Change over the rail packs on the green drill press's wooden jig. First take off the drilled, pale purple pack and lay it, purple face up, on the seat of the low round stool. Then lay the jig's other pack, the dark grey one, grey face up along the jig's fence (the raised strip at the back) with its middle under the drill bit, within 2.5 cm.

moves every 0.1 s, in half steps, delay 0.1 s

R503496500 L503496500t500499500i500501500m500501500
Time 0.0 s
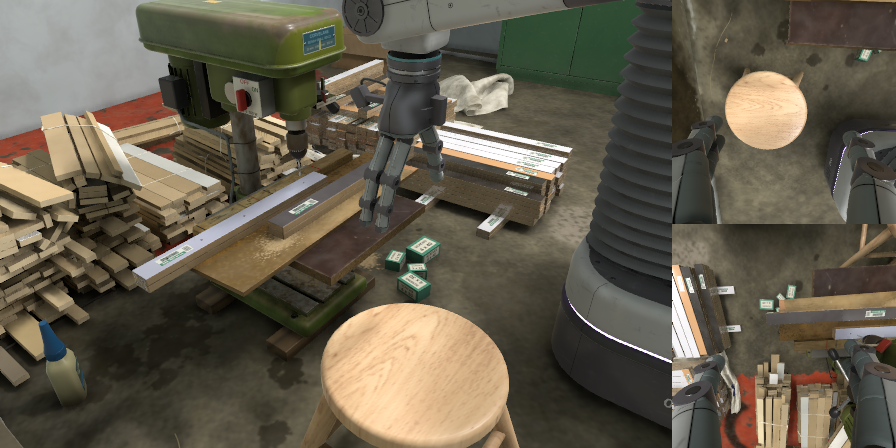C532 R527551520500600500437500422126t500425646i512574647m488574647e617494558 L520578394500600500563500578126t500575645i512426647m488426647e587493332

L493498505500494500500t500494500i500506500m500506500
L480504515500486500500t500488500i500512500m500512500
L460512529501474498500t500488500i500512500m500512500
L443518541503462497500t500490500i500511500m500511500
L427522551503454497500t500493500i500511500m500511500
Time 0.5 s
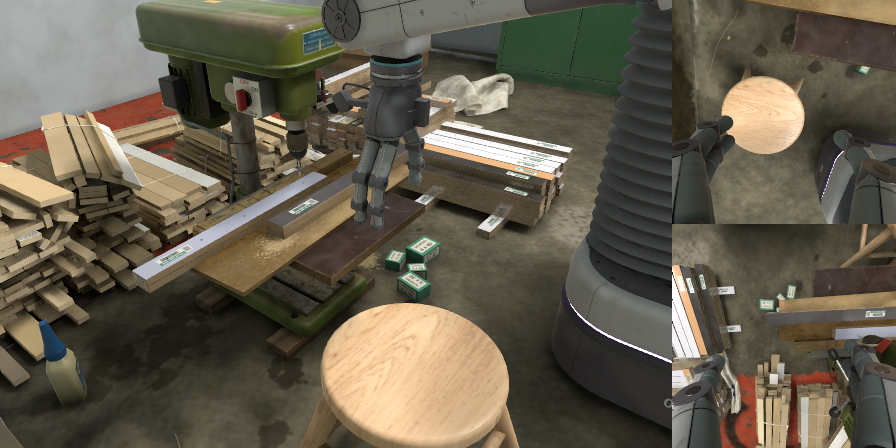C532 R527551520500600500437500422126t500425646i512574647m488574647e616494558 L514580399501600501551499586108t500563646i512438647m488438647e581494334

L423524556501450498500t500495500i500511500m500511500
L428520550501452498500t500495500i500511500m500511500e400488549
L434516542501456498500t500494500i500511500m500511500e422500547
L445516535503462500500t500493500i500511500m500511500e450524545
L441518540503462500500t500492500i500511500m500511500e470560553
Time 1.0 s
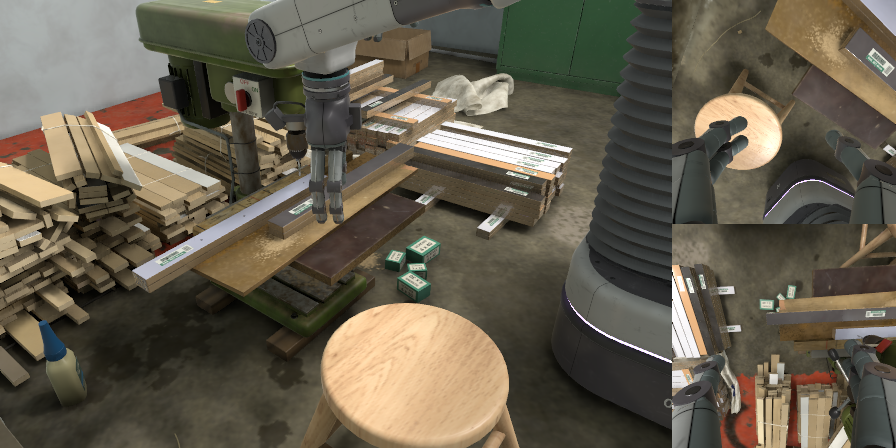C532 R527551520500600500437500422126t500425646i512574647m488574647e616494558 L495587412503600502511497599083t500554646i512454647m488454647e556493345

L437522549503458500500t500491500i500511500m500511500e478586565
L432526558504454501500t500491500i500505500m500505500e478592580
L428530562504450501500t500491500i500505500m500505500e473584592
L425528565504450501500t500491500e469570601
R503498500 L428532565503452500500t500499500i500501500m500501500
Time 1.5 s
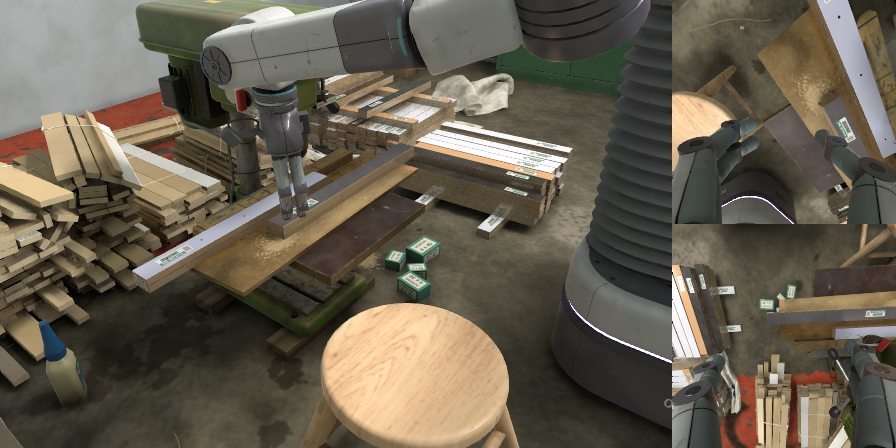C532 R527551520500600500437500422126t500425646i512574647m488574647e617494558 L477594425503600507470494595060t500542646i512465647m488465647e549511362

L430534566503452500500t500495499i500506499m500506499
L430536569503452503500t500498500i500501500m500501500
L437536567503456503500t500496499i500503499m500503499
L443534562503460503500t500497500i500498500m500498500
L453530554503466503500
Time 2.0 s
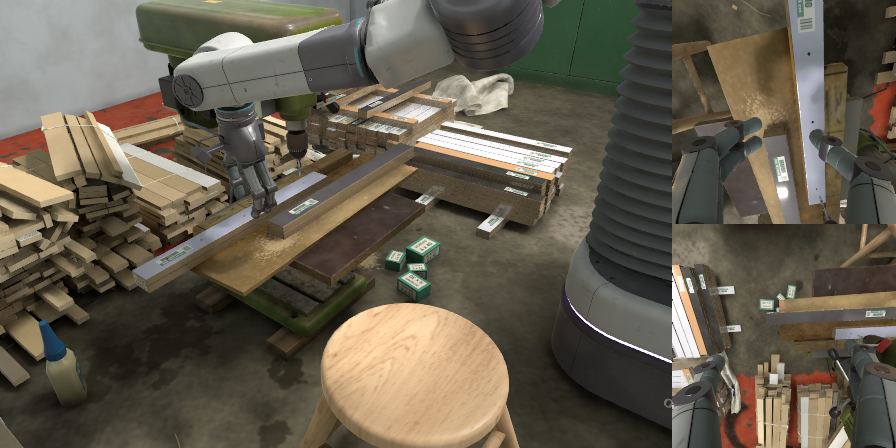C532 R527551520500600500437500422126t500425646i512574647m488574647e617494558 L458605443501599510433493574051t500536645i512469646m488469646e539520390

L468522539500476503500
L482510522500486503500
L494500508500494503500
hold
hold
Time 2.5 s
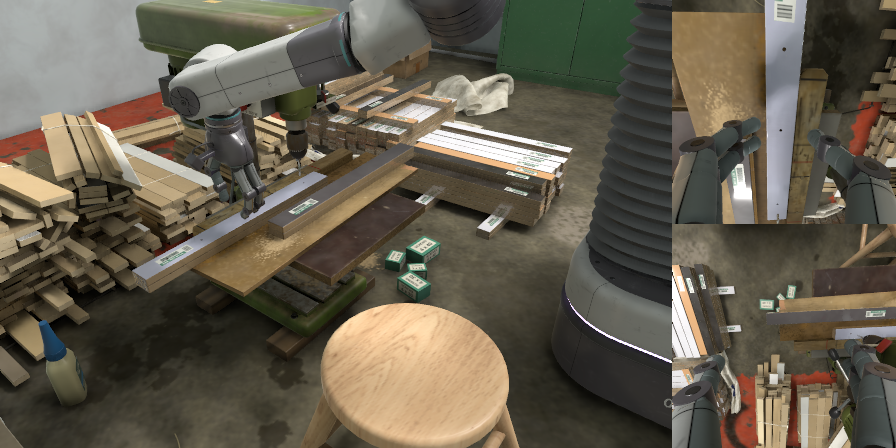C532 R527551520500600500437500422126t500425646i512574647m488574647e617494558 L452610451498599511423491563051t500535646i512467646m488467646e534518407

hold
L504510501499500504500
L507524501496498507500
L507530501495498509500
L506526499497498510500
L506520499
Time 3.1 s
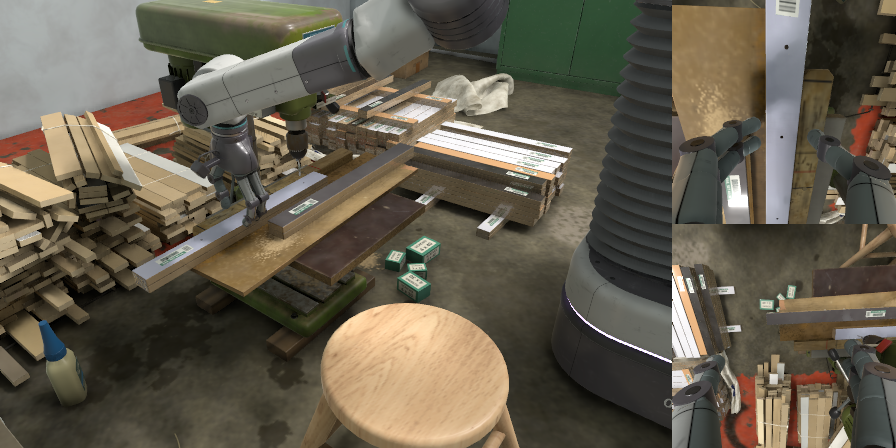C532 R527551520500600500437500422126t500425646i512574647m488574647e617494558 L452615451494599509422489562051t500535646i512467646m488467646e535519408

L506510499497500503500
L507500498
L512502492
L520502485
L525500479
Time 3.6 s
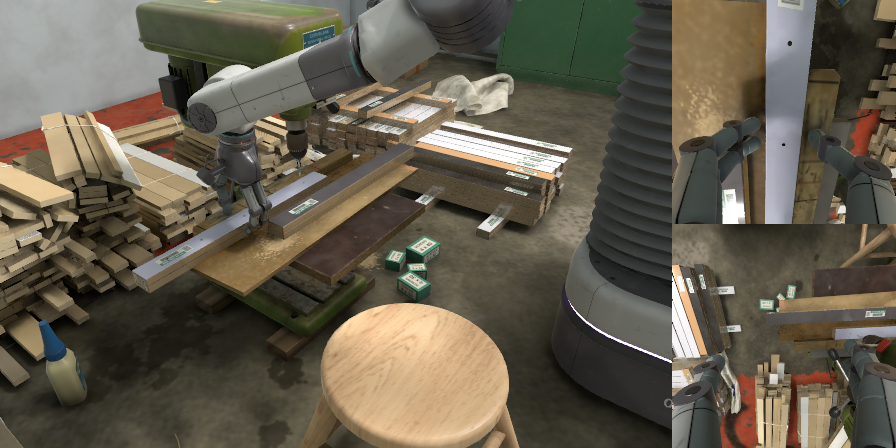C532 R527551520500600500437500422126t500425646i512574647m488574647e617494558 L452618451490599508423487562052t500536646i512467646m488467646e536521407

L529500477t500497500
L529500477t500496500e516516477
L528500479t500495500
L529500477t500494499
L525494479
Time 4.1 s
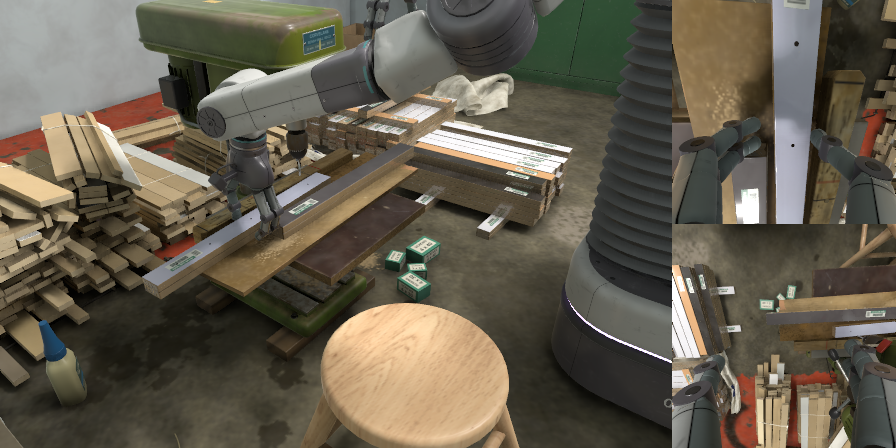C532 R527551520500600500437500422126t500425646i512574647m488574647e616494558 L459619445490599507423488562052t500536646i512467646m488467646e542525396

L525494482
L516494490
L505496497
L496496505495500493500t500497500
L490496510490500487500
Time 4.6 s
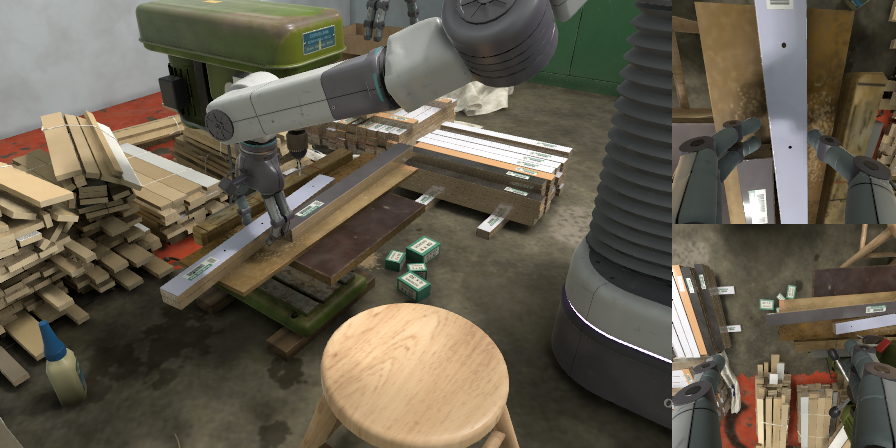C532 R527551520500600500437500422126t500425646i512574647m488574647e617494558 L462619442490599507423488562050t500534645i512467646m488467646e544526392

L492494509492500488500t500499500
Lt500502500
L503496500
Lt500502500
hold
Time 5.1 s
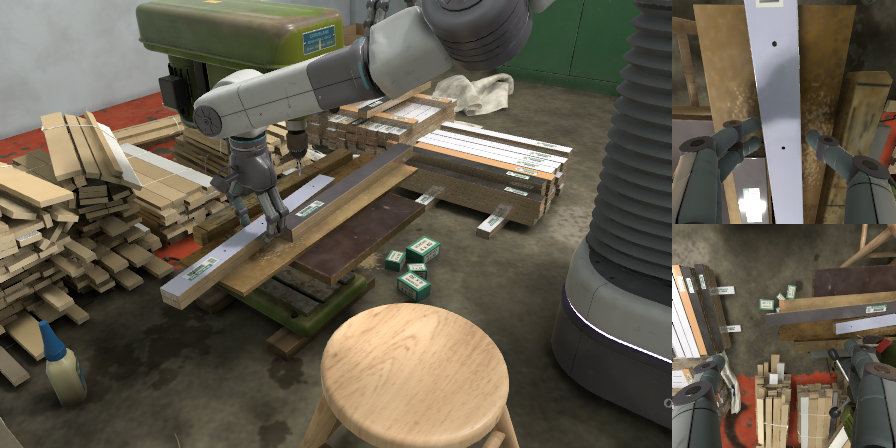C532 R527551520500600500437500422126t500425646i512574647m488574647e616494558 L461619444498600502422497563049t500533645i512467646m488467646e539523400

hold
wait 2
L504492498
L504490498
hold
hold
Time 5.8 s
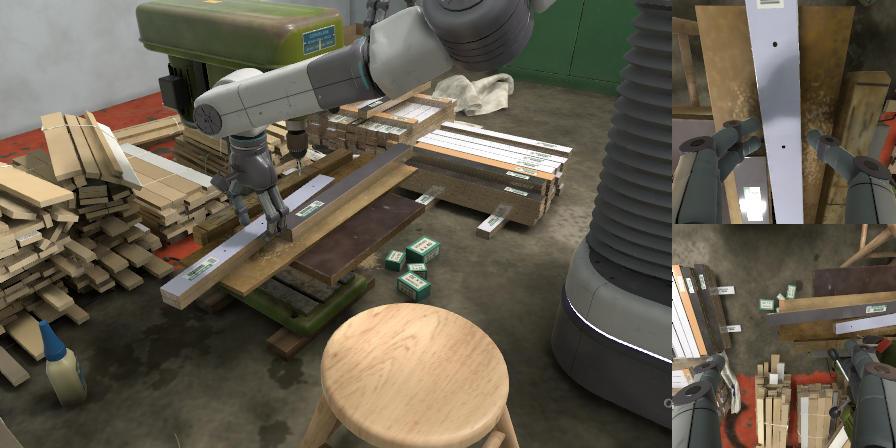C532 R527551520500600500437500422126t500425646i512574647m488574647e617494558 L461618444498600502422497563050t500534645i512467646m488467646e539523399

hold
L500494503500498500500t500494500i500506500m500506500
L498494506500496500500t500489500i500511500m500511500
L496494507499494502500t500489500i500512500m500512500
L495494506500494503500t500490500i500499500m500508500
L496494505502496501500t500496499i500503499m500502499
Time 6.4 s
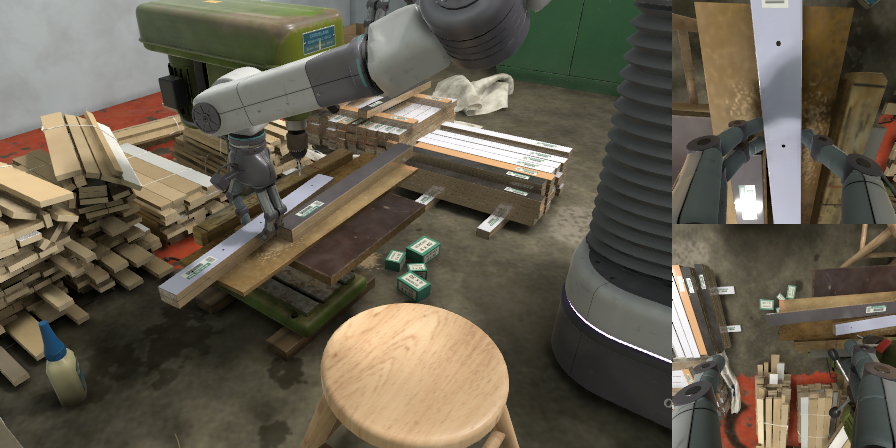C532 R527551520500600500437500422126t500425646i512574647m488574647e617494558 L460618445497600502420497560037t500526646i512472647m488474647e539523400

Lt500488495i500510496m500509496
Lt500481491i500519494m500517494
L503492500t500480492i500518495
L503476500t500479492i500519495m500518495
L504458498
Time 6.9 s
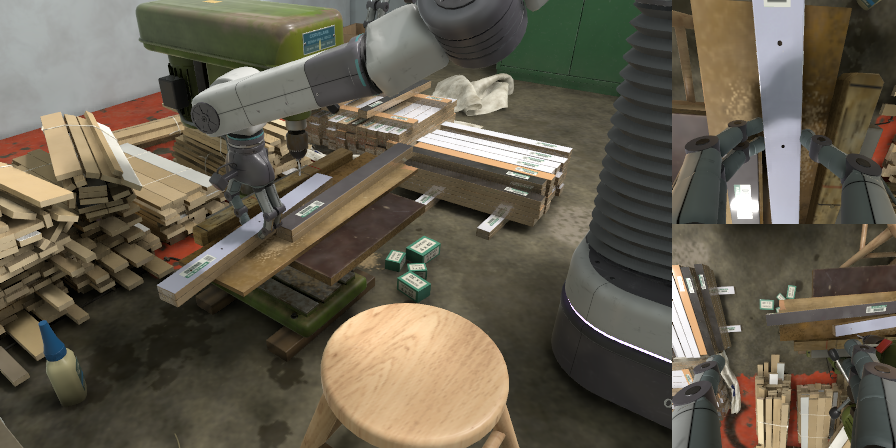C532 R527551520500600500437500422126t500425646i512574647m488574647e617494558 L460618445497600502419496559034t500525645i512472646m488474646e539523401

L504444498
L504438498
L505448497
L509462492
L522468482
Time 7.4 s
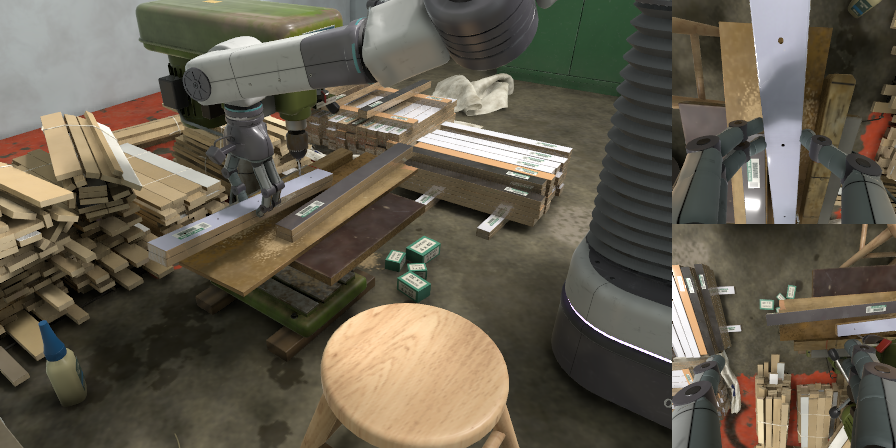C532 R527551520500600500437500422126t500425646i512574647m488574647e617494558 L461606445497600502419496559034t500525645i512473646m488474646e539521394

L536464472e518504456
L555468455
L574476439
L579484426
L578486421
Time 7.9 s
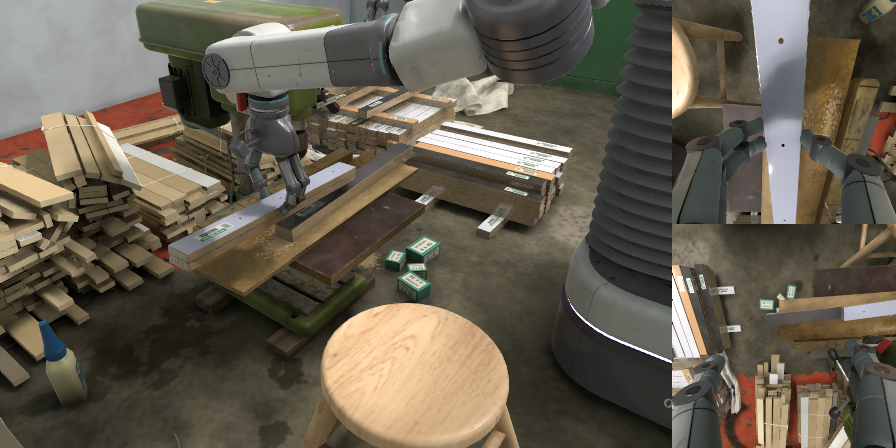C532 R527551520500600500437500422126t500425646i512574647m488574647e617494558 L474600433497600502419496559034t500525645i512473646m488474646e546520376

L571492416e542464418
L571496411
L567498413
L563496414e534446437
L564496416e552468447
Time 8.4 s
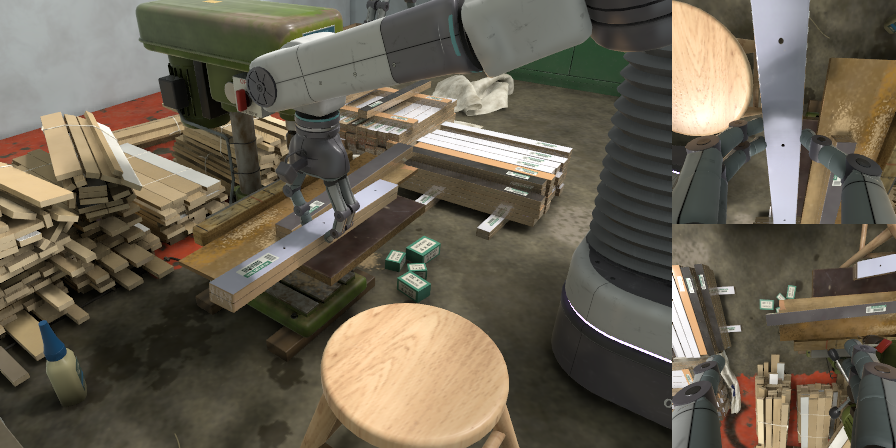C532 R527551520500600500437500422126t500425646i512574647m488574647e617494558 L492600411496600503420496559034t500525645i512473646m488474646e557507351

L567498413e566480451
L567498413e570480456
L567500413e564472460
L564508416e558474467
L557522425
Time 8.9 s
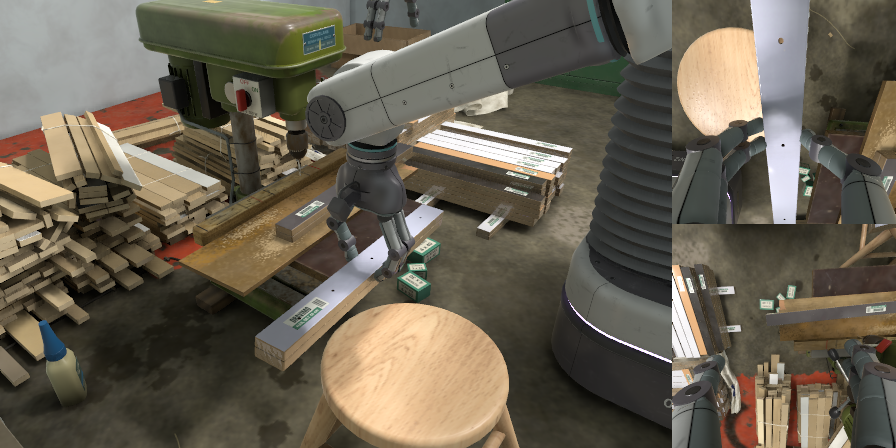C532 R527551520500600500437500422126t500425646i512574647m488574647e617494558 L509601389497600503419496559034t500525645i512473646m488474646e575498337

L548538441
L541552453
L531560466
L522560479
L516552487
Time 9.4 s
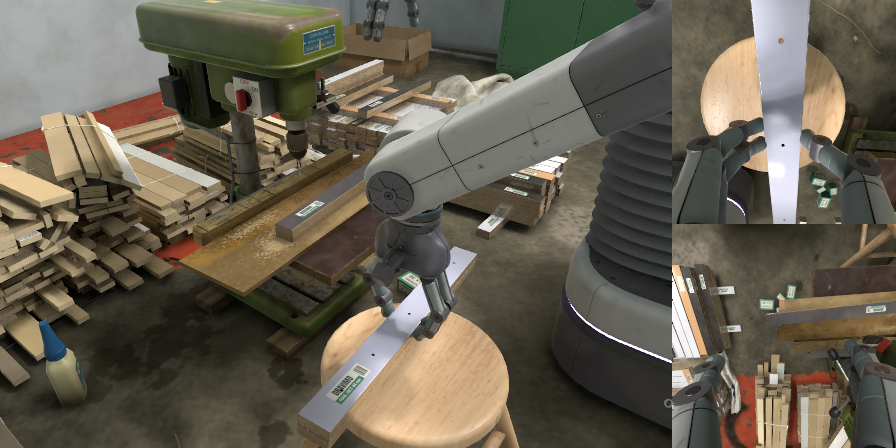C532 R527551520500600500437500422126t500425646i512574647m488574647e616494558 L519615375497600503419496559034t500525645i512473646m488474646e586498334

L511538493
L505520497
hold
hold
L503494500
hold
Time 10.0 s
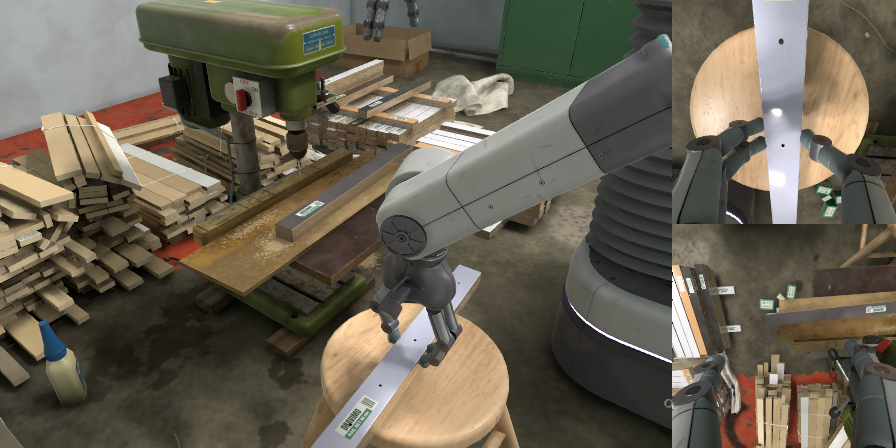C532 R527551520500600500437500422126t500425646i512574647m488574647e616494558 L521623374497600502419496559034t500525645i512473646m488474646e586503336

L503498500
L500502500
L500506500
L500506500
L502506501
L502506501
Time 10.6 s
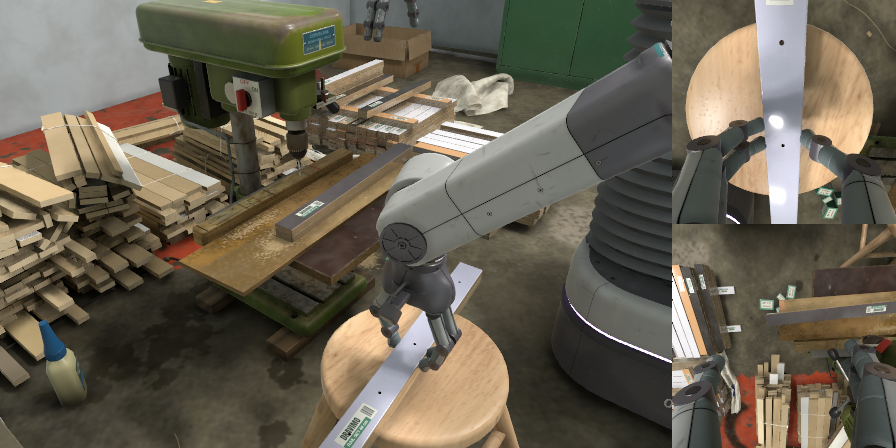C532 R527551520500600500437500422126t500425646i512574647m488574647e616494558 L521625374497600503419496559034t500525645i512473646m488474646e585505337

L500506500
L503494500
L505492497i500517496
hold
hold
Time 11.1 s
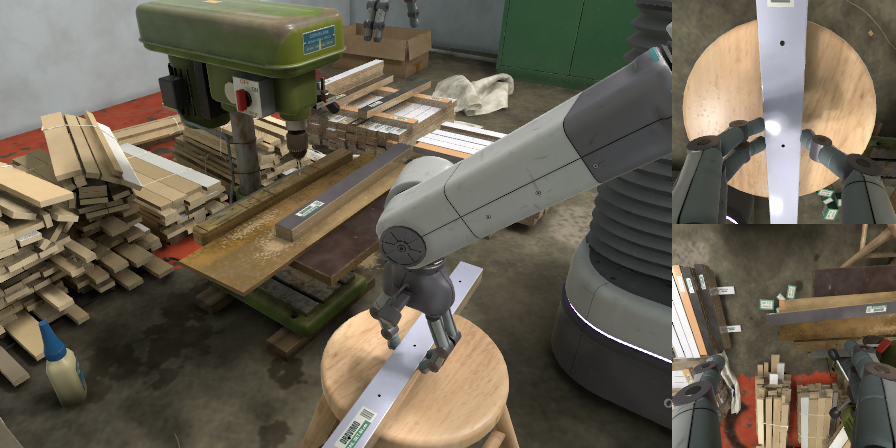C532 R527551520500600500437500422126t500425646i512574647m488574647e616494558 L521626374497600502419497559034t500525645i512473646m488474646e585505337

hold
hold
L500492500t500486496i500511498m500512497
L502486501t500497499i500503499m500503499
L502472501t500501500i500499500m500499500
L502456501t500501500i500499500m500499500
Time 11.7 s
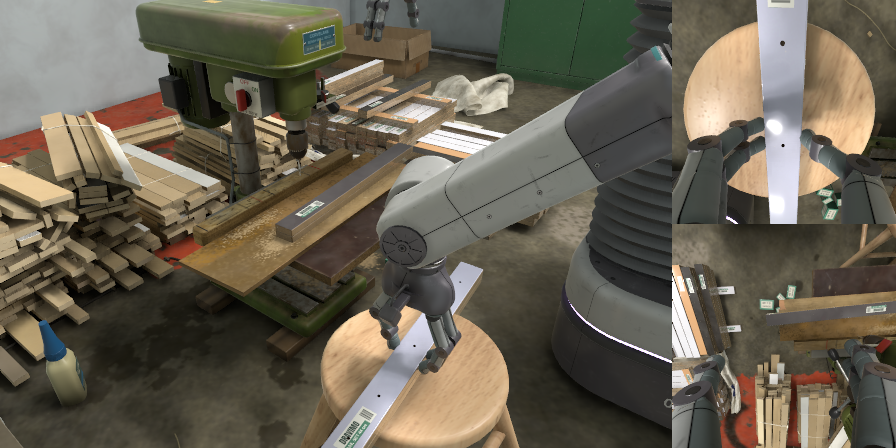C532 R527551520500600500437500422126t500425646i512574647m488574647e616494558 L521625374497600502419496559035t500526645i512473647m488474647e585505337

L495432509t500503500i500497500m500497500
L488418521t500509500i500492500m500492500
L473428548502500504500t500514500i500487500m500487500
L457452574503500505500t500518501i500484500m500483500
L447474589503500505500t500518501i500483500m500483500
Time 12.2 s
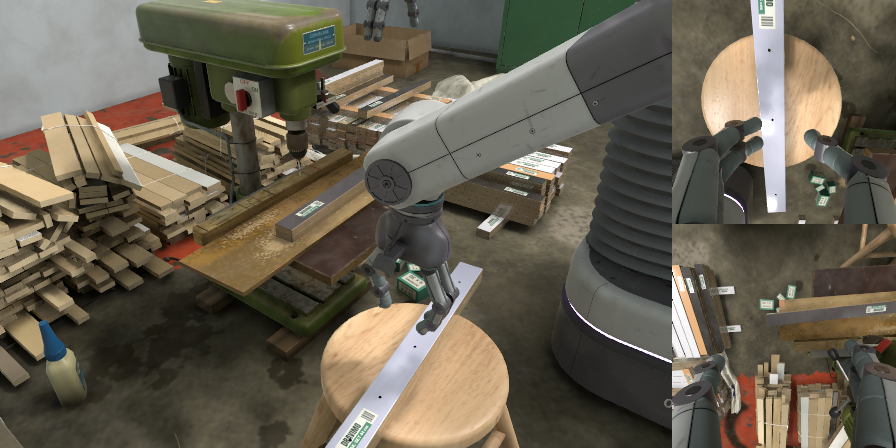C532 R527551520500600500437500422126t500425646i512574647m488574647e616494558 L518609379496600503419495559049t500533645i512466647m488468646e584496334

L445488595503500505500i500489500e432532535
L444494596505500507500m500493500e437540542
L448494592505500507500e445544545
L444492596505500507500e450552552
L444494596505498507500
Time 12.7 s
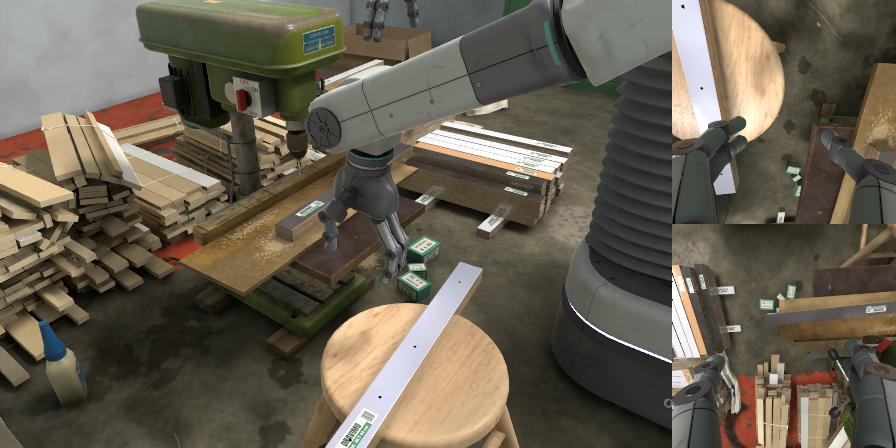C532 R527551520500600500437500422126t500425646i512574647m488574647e616494558 L503607404491599506420489559083t500550646i512451647m488451647e569503342

L445494595505500507500
L447492596505500507500
L447494596505500507500
L445496595505500507500
L446502590505500507500
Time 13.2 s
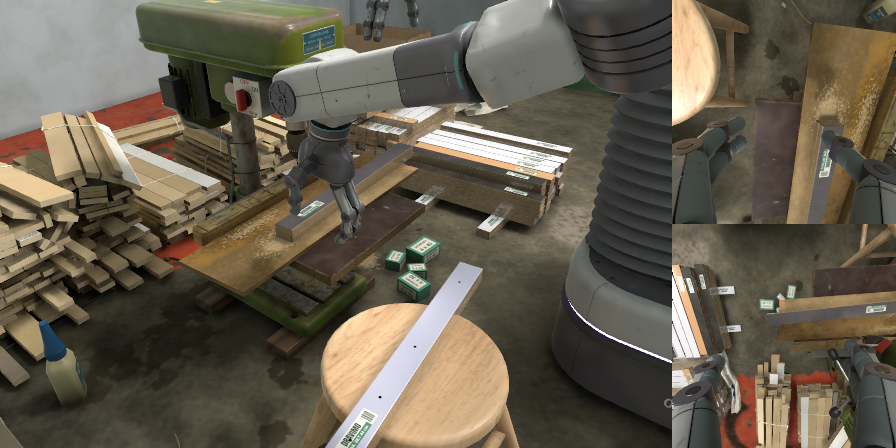C532 R527551520500600500437500422126t500425646i512574647m488574647e616494558 L488606429486598510420483558083t500551646i512451647m488450647e559518358

L451508579505500507500
L461516556e486536571
L476518532
L490510512
hold
